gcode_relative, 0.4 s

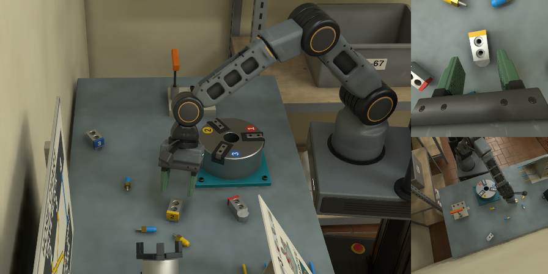R 531 299 66, 6 42 -90, 99 -14 0, 52. Base. Camera 469 1470 1162, 0 -78 -63, -100 -4 5

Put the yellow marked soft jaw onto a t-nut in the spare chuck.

G91 G1 X3.4 Y16.9 Z-34.2 A0.0 B0.0 C0.0 S11.5
